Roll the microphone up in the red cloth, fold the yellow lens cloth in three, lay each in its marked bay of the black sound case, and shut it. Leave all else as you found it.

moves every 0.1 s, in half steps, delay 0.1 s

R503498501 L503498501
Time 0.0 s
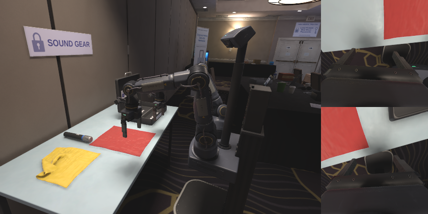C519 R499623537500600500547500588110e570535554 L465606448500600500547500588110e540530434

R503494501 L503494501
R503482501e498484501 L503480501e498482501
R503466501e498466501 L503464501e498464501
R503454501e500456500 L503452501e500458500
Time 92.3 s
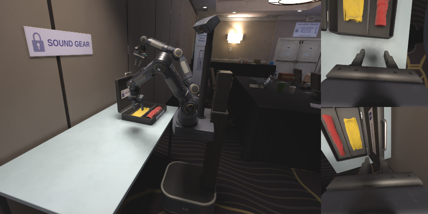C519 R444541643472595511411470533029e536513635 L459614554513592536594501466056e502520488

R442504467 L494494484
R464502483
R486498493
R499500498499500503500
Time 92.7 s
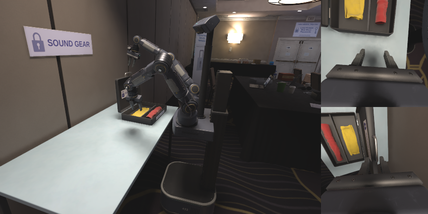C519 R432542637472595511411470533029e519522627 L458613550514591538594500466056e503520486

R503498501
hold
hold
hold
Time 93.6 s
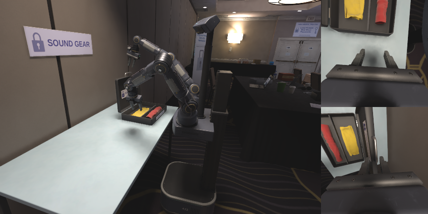C519 R432542636471595510411469533029e519522627 L458613551514591538594500466056e503520486

hold
R503500501
R497514502
R492530506
R484546508
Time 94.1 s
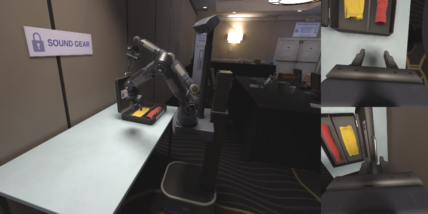C519 R431544637471595510411469533029e519522628 L458613551514591538594500466056e503520486

R481554511
R484554508
R489542505
R493532504
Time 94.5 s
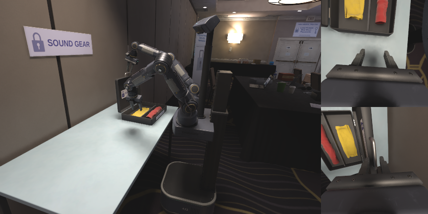C519 R427555639471595510411469533029e519523630 L458613551514591538594500466056e503520486

R497522502
R498510501
hold
hold
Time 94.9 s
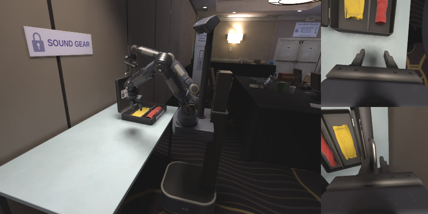C519 R425560639471595510411469533029e519523631 L458613551514591538594500466056e503520486

hold
hold
R503498501500500500495
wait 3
R504500499500500500495
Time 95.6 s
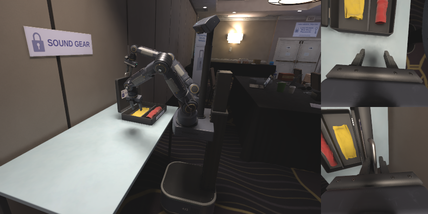C519 R425560639471595510411469533024e519523631 L458613551514591538594500466056e503520486

hold
R503498501500500500495
hold
R503498501500500500495
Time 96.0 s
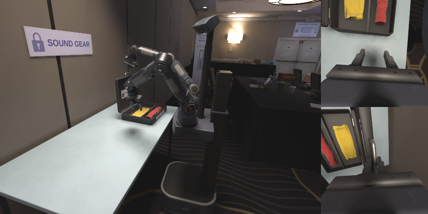C519 R425560639471595510411469533016e519523631 L458613551514591538594500466056e503520486

hold
R503500501500500500497
hold
R506500498500500500497
R520500494
R540500488499500498500
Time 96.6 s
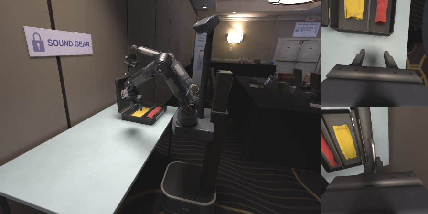C519 R426560639471595510411469533010e519523631 L458613551514591538594500466056e503520486

R570502475498500494500
R593506467497500492500
R609514461496500491500
R610520460495500489500
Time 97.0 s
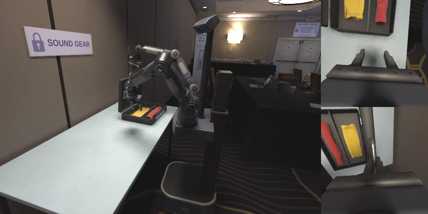C519 R439560634473596510410472533010e532514633 L458613551514591538594500466056e503520486

R609530461495500489500
R609536461496500491500
R603544463496500491500
R599552465495500489500
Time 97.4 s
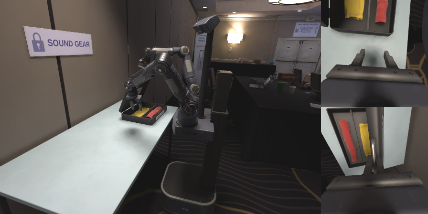C519 R463567626480598507408478533010e552507636 L458613551514591538594500466056e503520486

R596562464495502489500
R590568466496502491500
R585576469496500491500
R578580472496502491500
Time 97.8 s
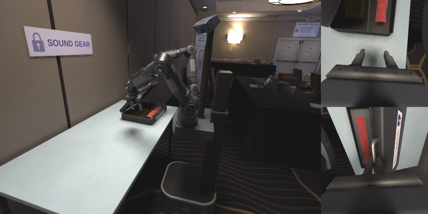C519 R483581618487599505407486534011e564505638 L458613551514591538594500466056e503520486

R570586475496502491500
R565594475495502489500
R556596479496502491500
R548598482494502492500 L500500500
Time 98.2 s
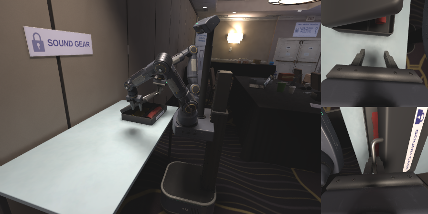C519 R499601612493600503406493534011e566505638 L458613551514591538594500466056e503520486

R539594486496502493500
R531588489498502494500
R523572492498502497500
R517556493498502497500
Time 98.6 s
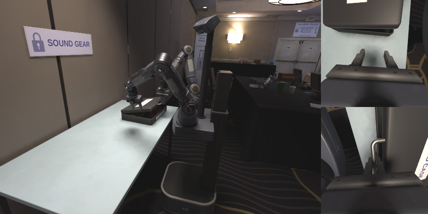C519 R507622609498600501406498534010e554506636 L458613551514591538594500466056e502521486

R511544495
R509534496e463508481
R508528497
R508522497
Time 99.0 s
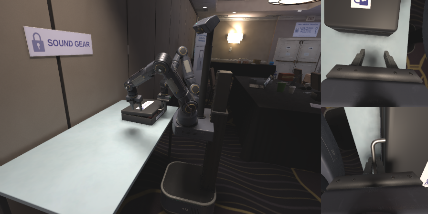C519 R509633608499600500406499534010e544508633 L458613551514591538594500466056e502521486

R508520497
R508518497
R506512498
R506508498
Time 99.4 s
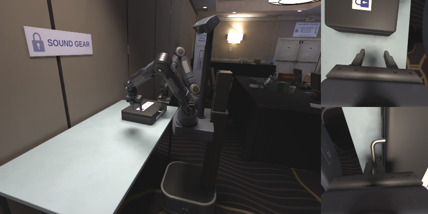C519 R510638608499600500406499534010e540510630 L458613551514591538594500466056e502520486

hold
R506508498
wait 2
R504504499499502498514
R506502501
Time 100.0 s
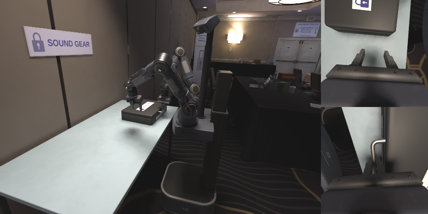C519 R510638608499600500406499534010e539510630 L458613551514591538594500466056e502521486

R504500502
hold
hold
hold
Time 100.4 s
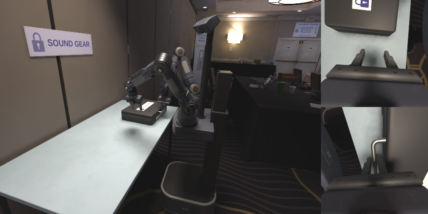C519 R510638608500600500406500534024e539510631 L458613551514591538594500466056e502521486

R500490500
R500480500
R501466502
R502454503
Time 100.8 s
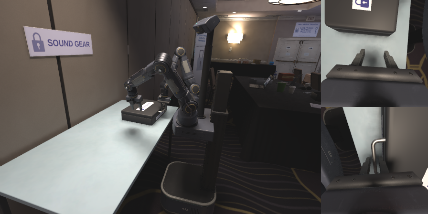C519 R510636608500600500406500534024e541509632 L458613551514591538594500466056e502521486

R506446508
R509438518
R514434532
R516430542
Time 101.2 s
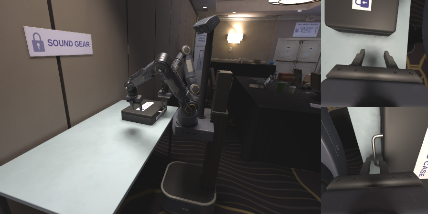C519 R511624610500600500406500534024e555506636 L458613551514591538594500466056e502521486

R517432544
R518436541
R514454532
R509468521
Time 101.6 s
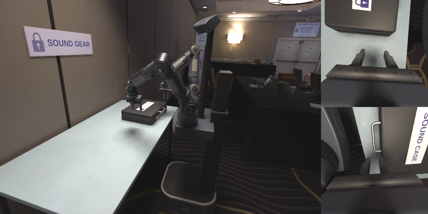C519 R514610620500600500406500534024e575506641 L458613551514591538594500466056e502521486

R505486511
R502496503
hold
hold
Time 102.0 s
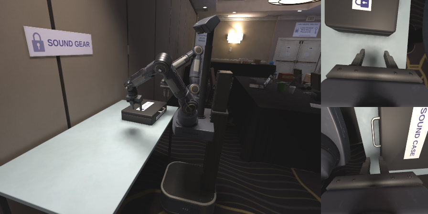C519 R515606623500600500406500535024e579506641 L458613551514591538594500466056e502521486

hold
hold
hold
R500500500
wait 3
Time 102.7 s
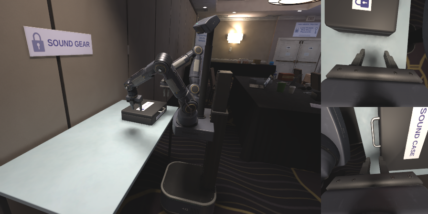C519 R515606623500600500406500534024e579506641 L458613551514591538594500466056e502521486

hold
hold
hold
hold
